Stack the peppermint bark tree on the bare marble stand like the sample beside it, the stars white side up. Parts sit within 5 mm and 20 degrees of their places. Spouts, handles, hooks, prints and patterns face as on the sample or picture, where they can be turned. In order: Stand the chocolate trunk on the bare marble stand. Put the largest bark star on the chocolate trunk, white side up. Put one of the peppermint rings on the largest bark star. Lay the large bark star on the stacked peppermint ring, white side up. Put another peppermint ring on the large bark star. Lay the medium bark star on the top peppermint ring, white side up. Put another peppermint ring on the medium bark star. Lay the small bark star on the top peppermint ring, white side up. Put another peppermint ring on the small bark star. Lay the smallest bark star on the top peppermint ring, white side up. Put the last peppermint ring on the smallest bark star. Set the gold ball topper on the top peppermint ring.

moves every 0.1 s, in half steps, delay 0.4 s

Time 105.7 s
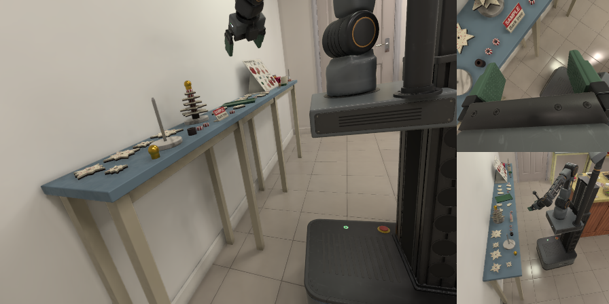C519 R518484455482564575595490531094e601414437

hold
B505500500
B516500500
B532500500
B545500500
B554500500
B558500499
B557500499
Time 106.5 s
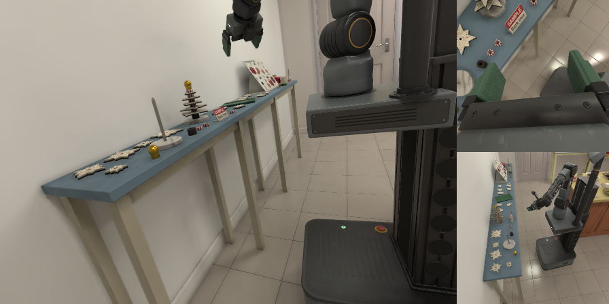C519 R515484457482564575595491531094e598414438

B550500499
B538500500
B523500500
B508500501
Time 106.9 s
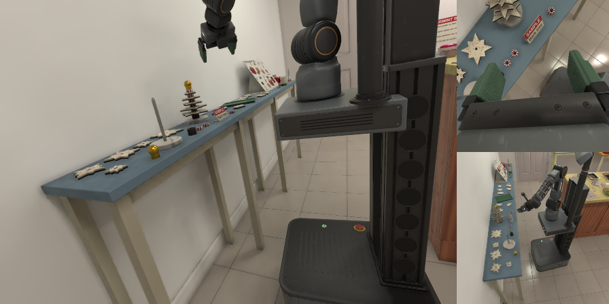C519 R493484465482564575595490531094e578414445

B501500506
B499500514
B500500523
B500500531
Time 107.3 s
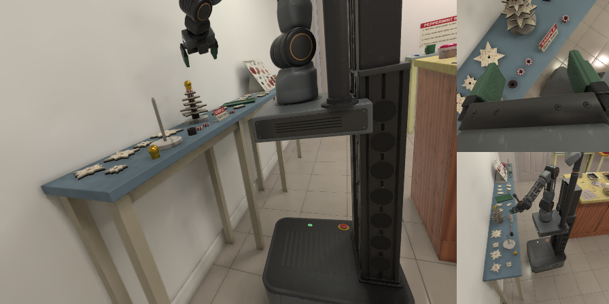C519 R480484470483564575595490530094e562414451

B500500539
R501500498 B500500545
B500500551
B500500558
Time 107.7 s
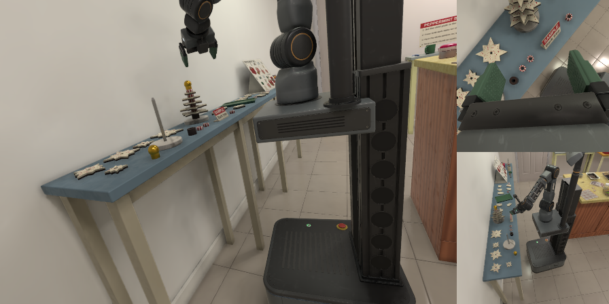C519 R479484466479564574593490535094e562414451

B500500564
B500500569
B500500574
B500500579
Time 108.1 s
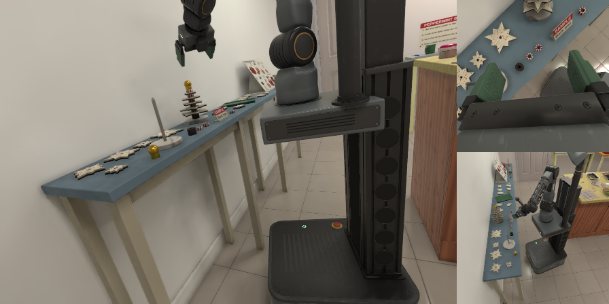C519 R477484453469564570588490547094e561414450

B500500582
B500500585
R501500498 B500500585
B500500586
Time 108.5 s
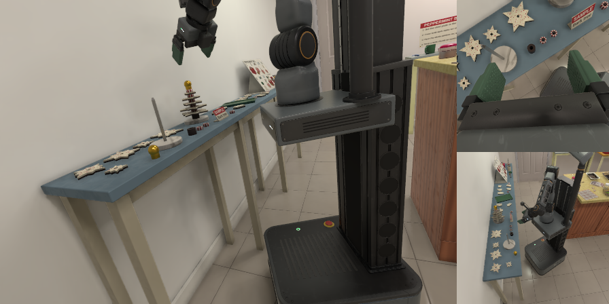C519 R477484433455564563576490564094e560414448

B500500586
B500500587
B500500584
B500500582
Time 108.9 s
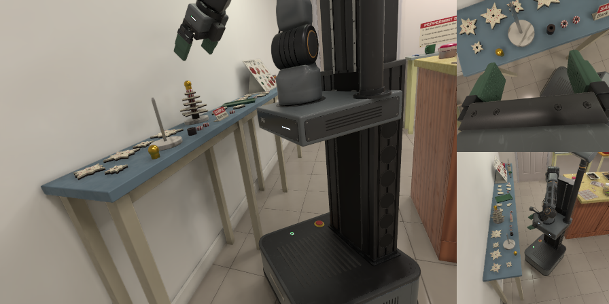C519 R483484411441564550558490581094e560414445

B500500578
B500500575
B500500570
R498500501 B500500565
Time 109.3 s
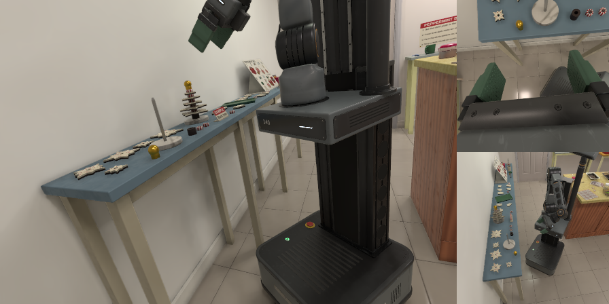C519 R494484390431564534536490593094e560414442

B500500559
B500500552
B500500546
B500500539
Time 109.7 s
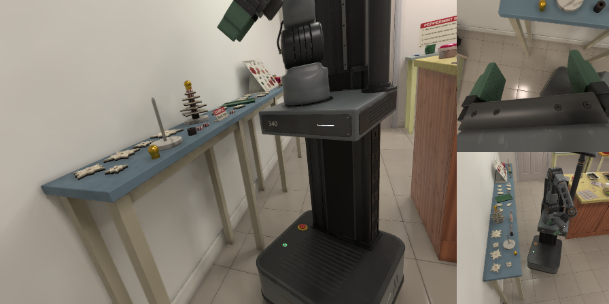C519 R507484375425564518516490598094e561414440

B500500531
B500500523
B500500515
R498500501
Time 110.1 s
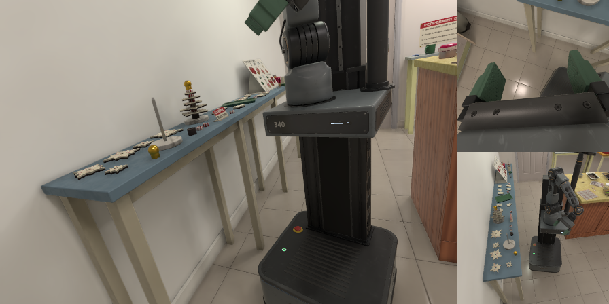C519 R517484367423564508502490600094e561414439

B507500501
B520500499
B531500499
B532500498
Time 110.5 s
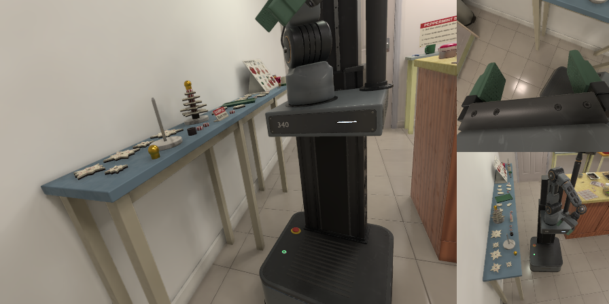C519 R523484363423564502495490599094e562414438

B521500499
hold
hold
hold
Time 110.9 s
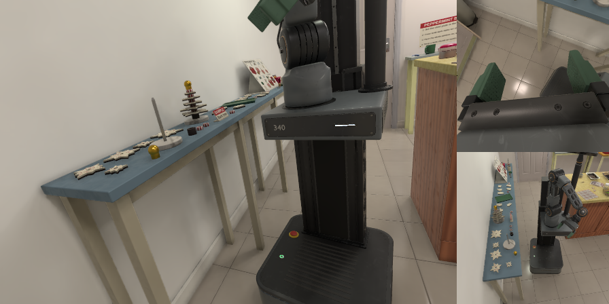C519 R517484355423564502494490599094e558414432

hold
hold
hold
R497496503500502500460
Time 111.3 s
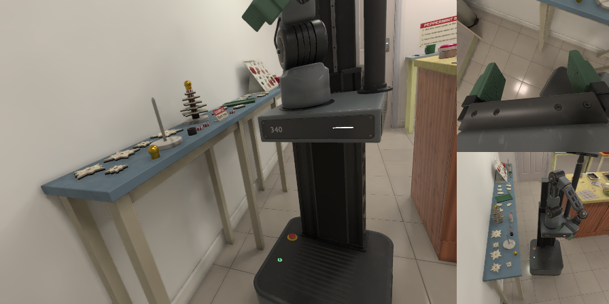C519 R516484353423564502495490599094e555414428

R489496509500504500460
R467504534499516502460
R443518556499526504500
R431530571500532506460
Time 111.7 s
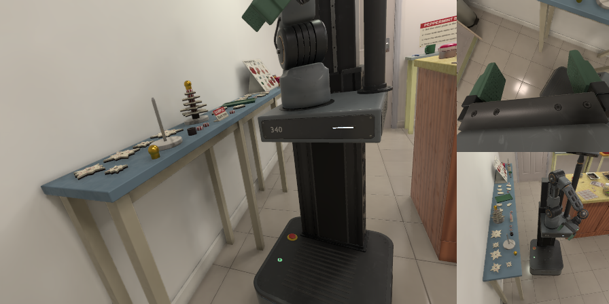C519 R516484353423564502495490599094e555414428

R429536575500534506467
R428540579500534506500
R430540579500534506500
R432538580500532506500
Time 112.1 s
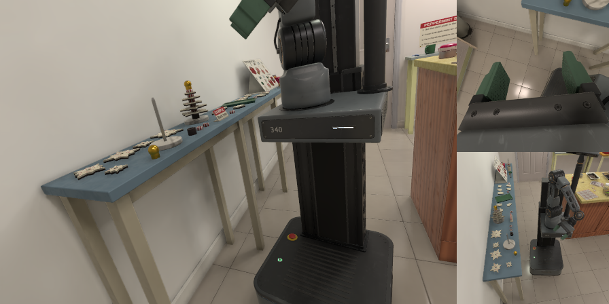C519 R507486361423563512508491599075e555414429

R435538583500532506500
R437538585500532506500
R440536586501530504500
R444534590499530504500
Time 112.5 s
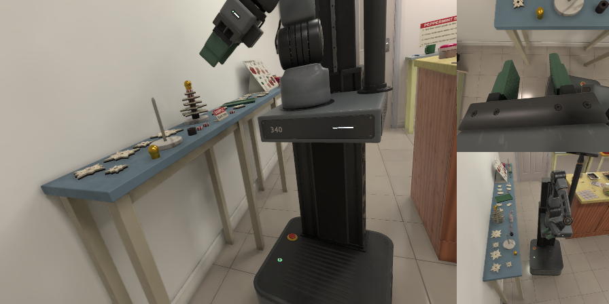C519 R493494378426559531532492594046e556414426

R447532593498530506500
R450532596500530506500
R454530597501528504500
R457530600501526504500
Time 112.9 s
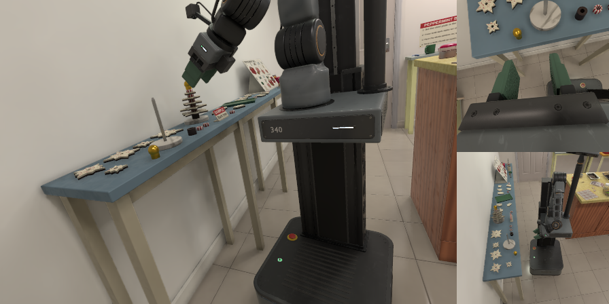C519 R480502396432557547553493585046e553414420

R463528602501526504500
R467528603501526504500
R469530601501524504500
R471536602501522504500
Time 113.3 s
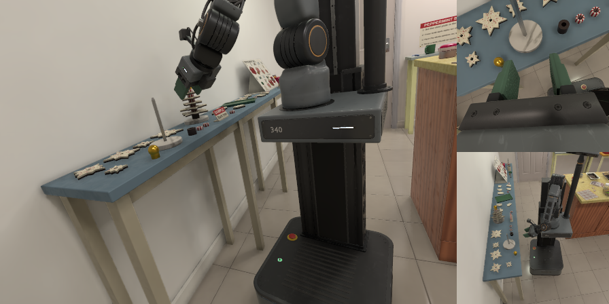C519 R470508416442555560570496572046e546415415

R472542598499520504500
R476550587499516504500
R479556575501512502500
R484546547
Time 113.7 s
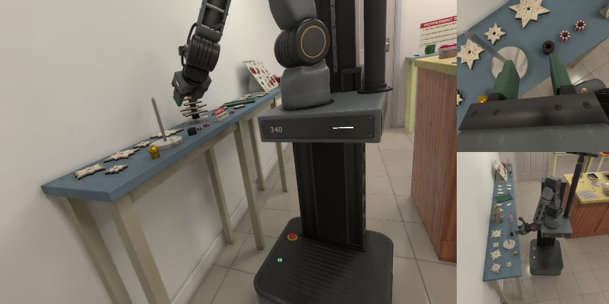C519 R463515438452554569581498558046e535417415

R491530524
R496514507
R499506502500500500500
hold
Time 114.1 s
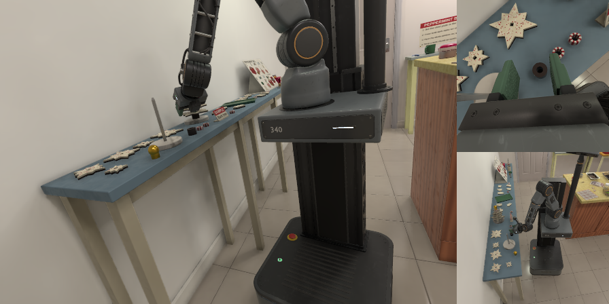C519 R459525455459553574587500549046e520422419

R500500500
R500502500
R498510506500502500500
R497520511
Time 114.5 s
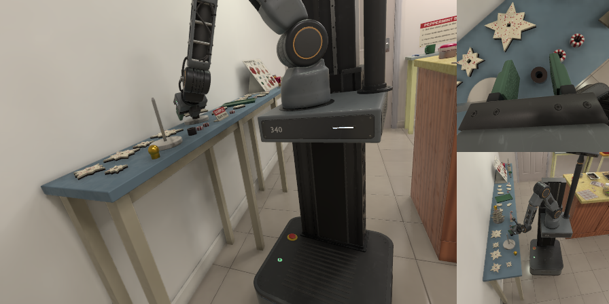C519 R458528457459553574587500549046e515425420

R497530511500502500500
R499532510500502500500
R500532506
R499532504
R499530502
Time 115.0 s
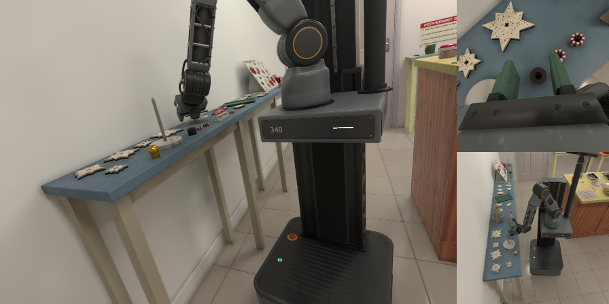C519 R458530458459553574588500548046e513426421

R500526500
R500520500
R501512498
R500506500
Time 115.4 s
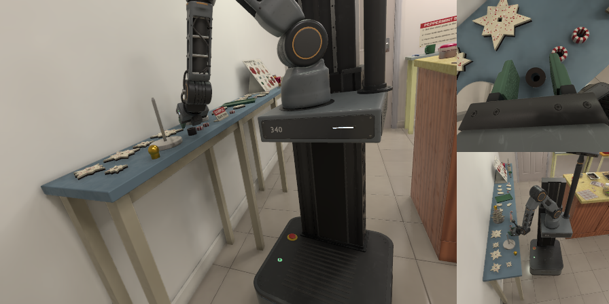C519 R458537459460553575588500547046e506431422

hold
R500500500
hold
R500500500500500500485
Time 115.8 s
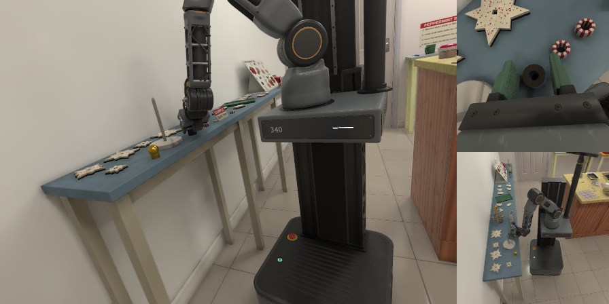C519 R457541459460553575588500547046e503434422

R500500500
hold
hold
hold
hold
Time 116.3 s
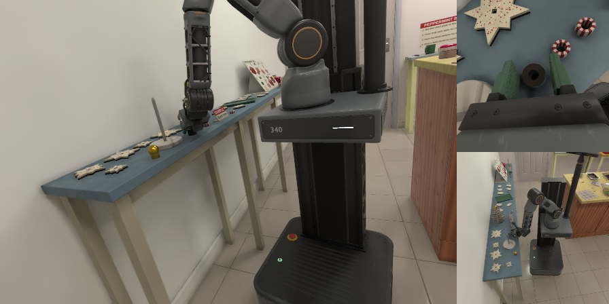C519 R457541459460553575588500547046e502434422

hold
hold
R500500500500500500504
hold
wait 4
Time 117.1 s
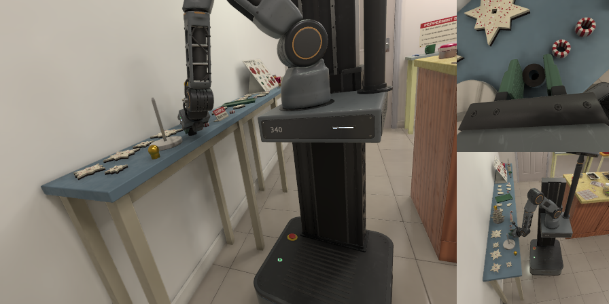C519 R457541459460553575588500547031e502434422

R500500500498500499494
hold
hold
hold
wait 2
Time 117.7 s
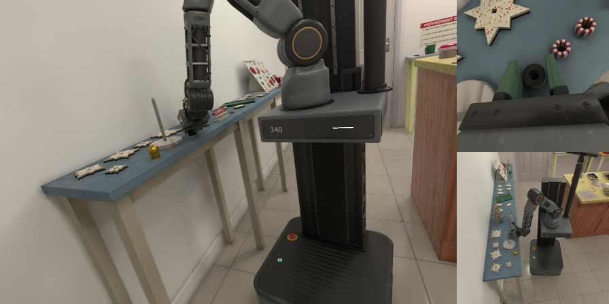C519 R457541459460553575588500547035e503434422

R500494500
R500484500
R499462498
R497440497502496501500
R492418493502490501500
R485406487500482500500
